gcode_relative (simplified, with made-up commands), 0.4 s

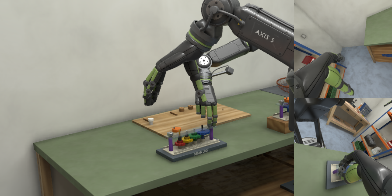R 398 -216 940, 0 0 -100, -35 94 0, 12, tips 12 32 124, 24 59 126, 6 60 125, -10 40 63, -21 39 56. L 312 475 1224, 0 0 -100, -100 0 0, 96, tips 15 12 123, 21 -106 124, 4 -106 125, -13 -107 122, -28 -104 102. Base. Camera 6 1472 1517, 34 -90 -26, -94 -34 -6

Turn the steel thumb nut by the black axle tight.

T1 G91 G1 X-0.9 Y1.3 Z-0.1 A0.2 B-0.2 C-22.9 S0.0
T1 M100 (thumb) 1.6 5.5 -2.3
T1 M100 (index) -0.6 -1.8 -0.3
T1 M100 (middle) 0.7 -2.3 0.0
T1 M100 (ring) 0.1 0.0 -2.5
T1 M100 (little) -0.5 -0.3 -1.6
T2 G91 G1 X-0.3 Y0.3 Z-0.1
